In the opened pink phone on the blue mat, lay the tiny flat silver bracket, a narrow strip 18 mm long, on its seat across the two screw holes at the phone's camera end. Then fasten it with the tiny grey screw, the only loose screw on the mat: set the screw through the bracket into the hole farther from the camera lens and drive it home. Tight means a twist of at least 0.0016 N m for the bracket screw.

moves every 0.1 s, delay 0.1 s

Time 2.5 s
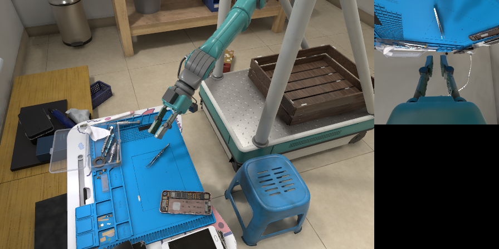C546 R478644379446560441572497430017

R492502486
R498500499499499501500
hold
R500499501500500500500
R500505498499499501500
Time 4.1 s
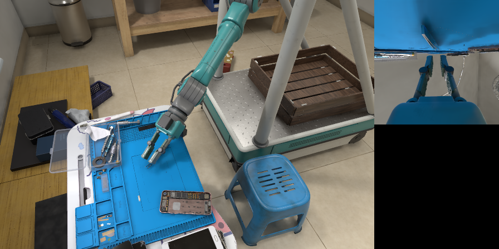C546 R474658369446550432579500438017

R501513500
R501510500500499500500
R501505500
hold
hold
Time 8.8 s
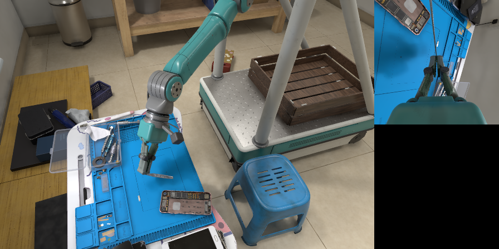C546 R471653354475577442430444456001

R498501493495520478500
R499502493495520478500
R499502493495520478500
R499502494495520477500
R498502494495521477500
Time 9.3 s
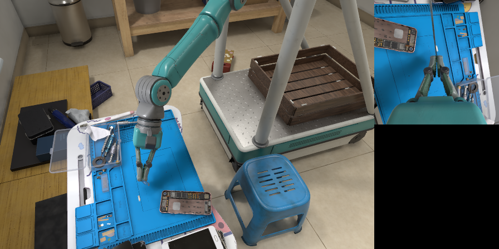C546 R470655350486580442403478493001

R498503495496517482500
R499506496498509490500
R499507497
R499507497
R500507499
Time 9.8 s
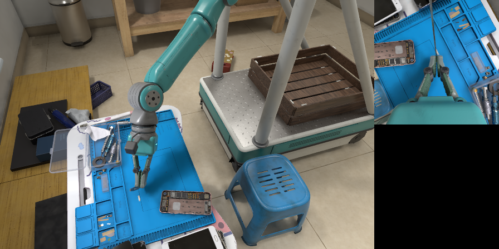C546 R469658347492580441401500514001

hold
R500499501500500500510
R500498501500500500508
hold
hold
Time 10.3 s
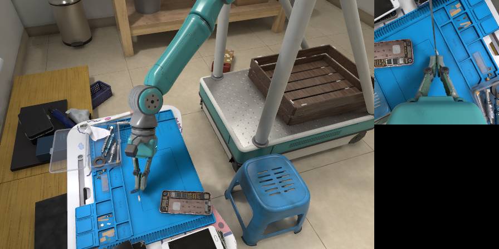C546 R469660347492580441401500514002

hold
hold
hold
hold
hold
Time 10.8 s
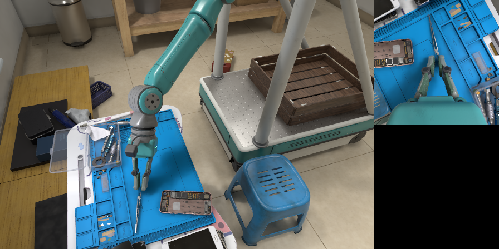C546 R469660347492580441401500513009

hold
R500495498499502500515
R499493496498504501500
R497495493497506501500
R497499492496508501500
R498499494497506501500
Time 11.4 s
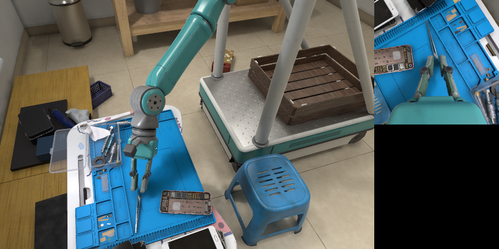C546 R468659345488579439402500519014

hold
hold
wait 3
R501502501
R502505501
R502505501
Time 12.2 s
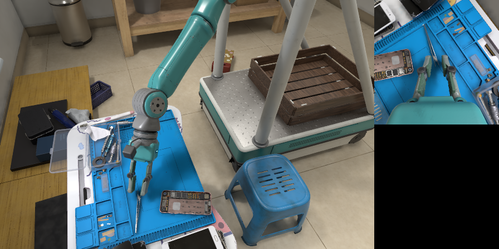C546 R468660344484577438403500524024

R501503501
hold
hold
hold
R501499501500500500476
hold
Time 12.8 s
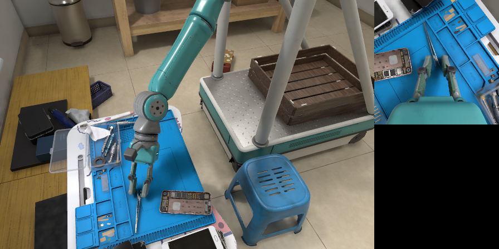C546 R468662343484577438403500524024

hold
hold
hold
hold
hold
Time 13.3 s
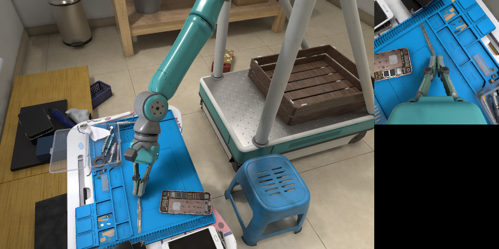C546 R468662343484577438403500524001

hold
hold
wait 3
R502495502
R503492503
R506492504
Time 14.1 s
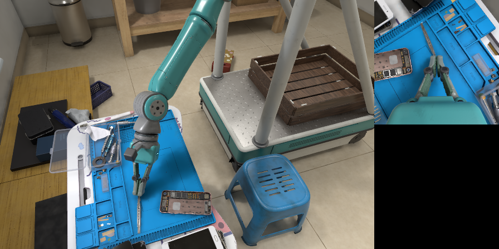C546 R468662343484577438403500524001

R508492506
R510492508
R510492510499500500500
R509489511
R508486513
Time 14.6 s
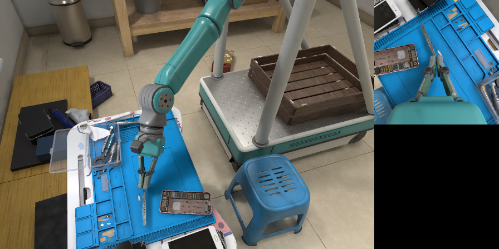C546 R472658347484577438403500524001

R507483514
R506482514
R503487509
hold
hold
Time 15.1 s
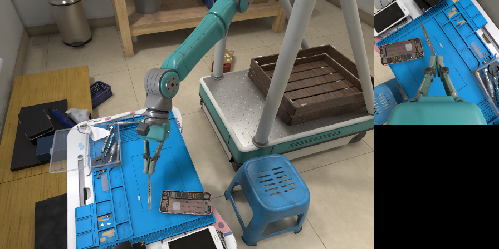C546 R475650354484577438403500524001

hold
hold
R506496506496504493500
R511494512492508486500
R513494514491509484500
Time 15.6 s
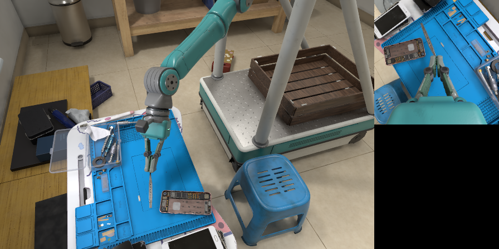C546 R477650355487575436404508528001

R513494514491509484500
R513494514490509484500
R512495513490509484500
R512495513491509484500
R513496514491509484500
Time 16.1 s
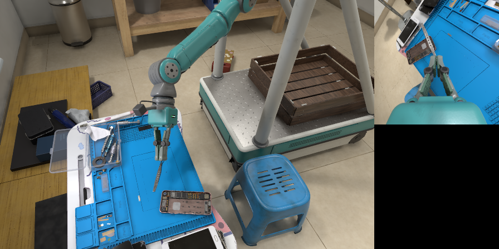C546 R484647363497566425418541540001

R513497513490509484500
R513499513490509484500
R513500513491510485500
R513501513492511486500
R513502513491511485500
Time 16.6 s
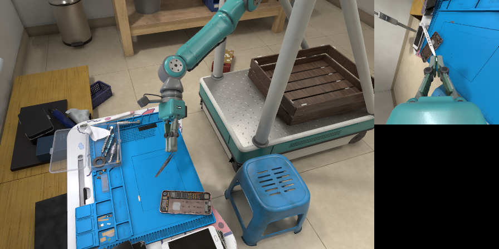C546 R490647369500554416440567543001

R512502513491511485500
R512503512491512485500
R513504512491512485500
R514505512492511486500
R513504512492511486500
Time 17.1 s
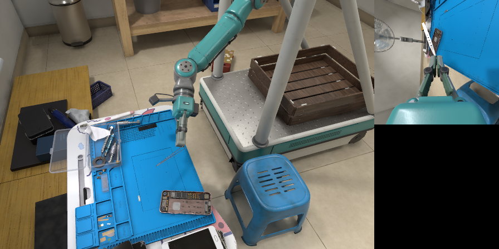C546 R497649376493539408475588540001

R513503512491511485500
R513504512491511485500
R513505511491511486500
R512506510492511486500
R509508507493510488500
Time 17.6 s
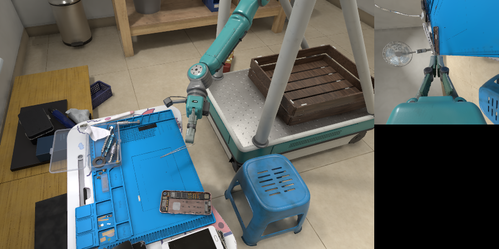C546 R504653383483528406508596527001

R507511506494507490500
R504513504495505493500
R502514502496504494500
R502515501497504494500
R502515501497504495500
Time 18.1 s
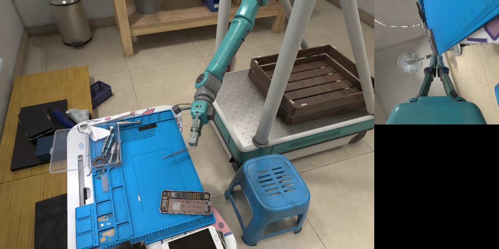C546 R506660385476522406526595516001

R501509500
R500502500
R500499500500500499500
hold
hold
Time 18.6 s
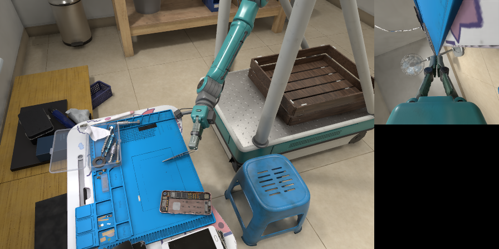C546 R507663385474522406531594513001

R500500500499500502500
R500501500
R500502500499500502500
R500502500499500503500
R500502501499500503500
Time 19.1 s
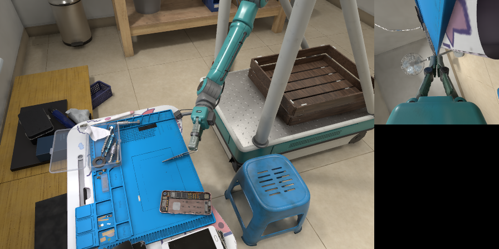C546 R506665385473519406528595512001

R500502501499500502500
hold
hold
hold
R501498500
R501497500
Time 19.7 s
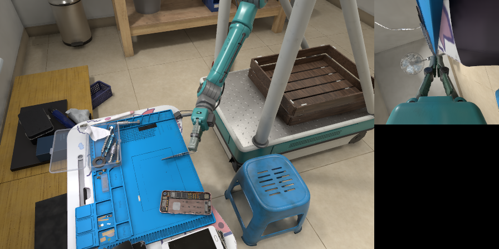C546 R506666385473518405525596511001

hold
R500498500499500501510
R500499500
R501499500500500500500
hold
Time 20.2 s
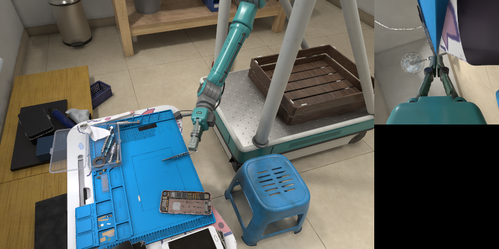C546 R506665385473517405525596510000

R500499500500500500505
R500499500
R500498501500500500492
R501498501
hold
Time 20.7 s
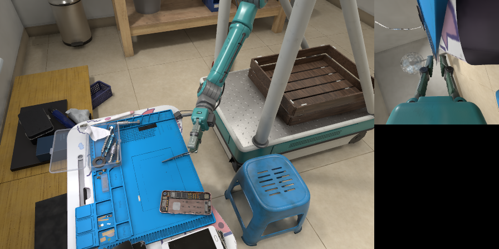C546 R506665385473518405525596511016

hold
hold
R501499503500500500511
R502498506
R503496510
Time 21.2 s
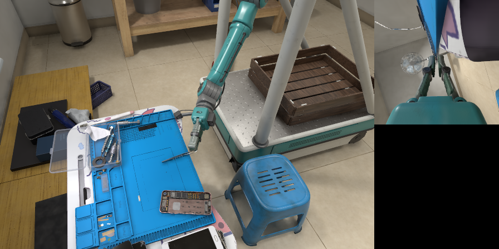C546 R507665385473518405525596511006

R504493513
R504490509504497501500
R503488505509495501500
R500486502511494501500
R499486501511495502500
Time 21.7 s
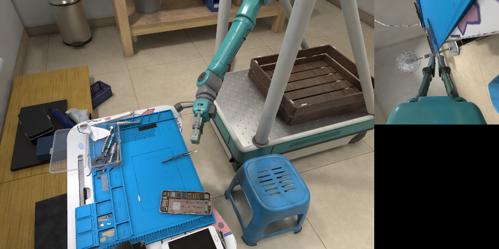C546 R508661389476524406524595518006

R498487499511495502500
R499488498510494501500
R499489498511494501500
R499489498514493502500
R498490497515492502500
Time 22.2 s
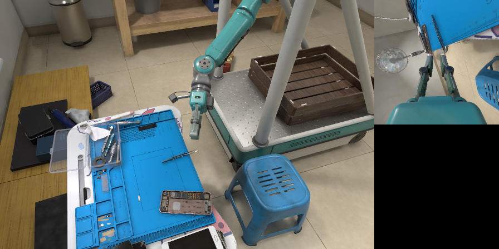C546 R507654389486544411517589542017

R496493495517492502500
R495495493519491502500
R494496492520490503500
R494497492519490503500
R494499492519490502500
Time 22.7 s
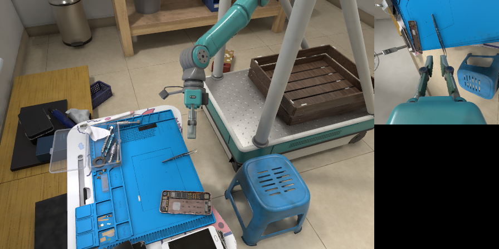C546 R505651385497571429504571571017

R495499492520490502500
R495498491520490502500
R495498491520490502500
R495498491519490502500
R495499491519490503500
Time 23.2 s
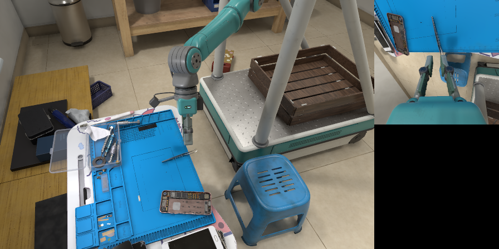C546 R501651381504591460486541590017

R495502491520490503500
R495505492519490502500
R496513494519490502500
R497518496518491502500
R499511498511495501500
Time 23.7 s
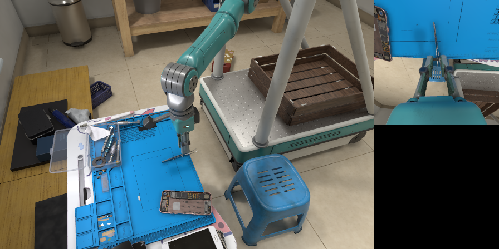C546 R499656376504600495468506594017

R499502500
hold
hold
R501505501499498501500
R501511502499497502500
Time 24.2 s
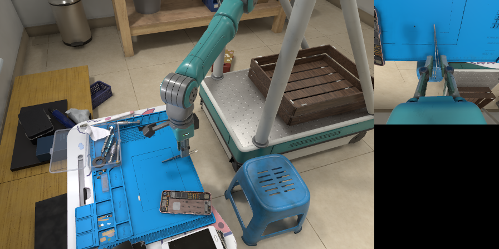C546 R498658376503600501465500594017

R501510502
R500506501
R500502500
hold
hold
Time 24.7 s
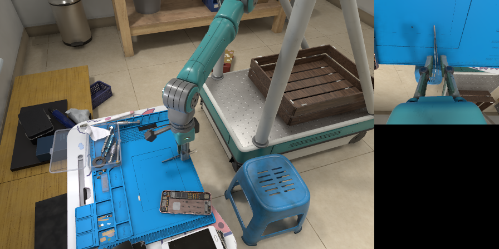C546 R498663376502600501463500593017

R500499501500500500483
hold
hold
hold
hold
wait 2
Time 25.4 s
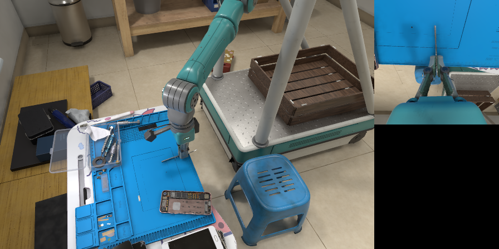C546 R498663376502600501463500593002

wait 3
R500493500
R498488500500502501500
R496489502500511501500
R494493503500522500500
R493496504500528500500
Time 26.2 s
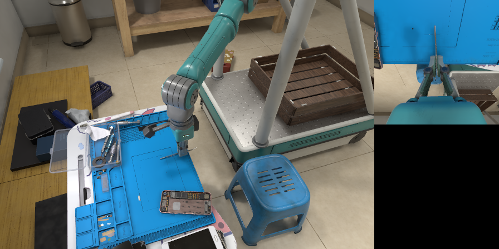C546 R497660376501600501469499595002

R492497504500530500500
R492498505499530500500
R492498504499530500500
R492498505500530501500
R492498505500530501500
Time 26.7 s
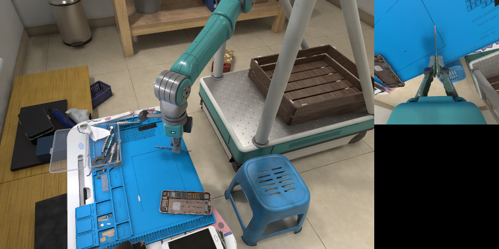C546 R493659378502600499524500597002

R492498505500530500500
R492499505500530500500
R492499504500530500500
R492500504500530500500
R492500504500530500500
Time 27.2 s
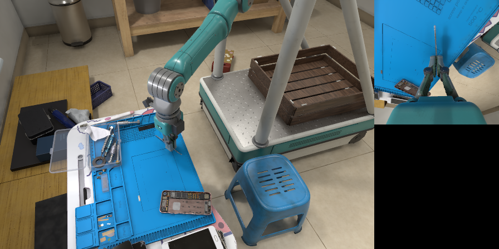C546 R488659381501600499573500569002

R492500505500530501500
R492499505500529501500
R492500504500529500500
R492501504500530500500
R492501504500529501500
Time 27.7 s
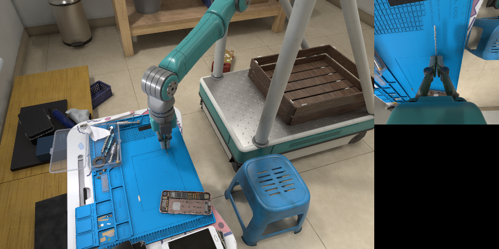C546 R484660383500600499597500525002

R494502504500523501500
R496503503500516500500
R498504501500509500500
R500505500
hold
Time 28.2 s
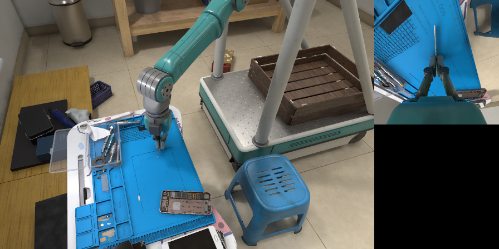C546 R480662384500600499598500481002

hold
hold
hold
R501499501499500500510
R501499501499500500507
R500499501500500500500
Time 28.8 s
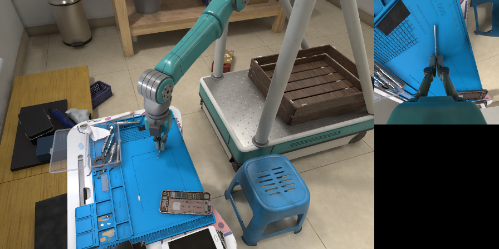C546 R481663384499600498598500481002

hold
hold
hold
R501498500500500500511
hold
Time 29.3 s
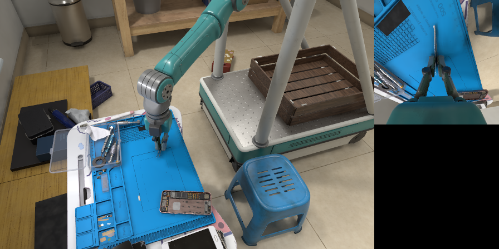C546 R480663384500600499598500481007

hold
hold
hold
hold
R500498501496500501500
R500497501489500502500
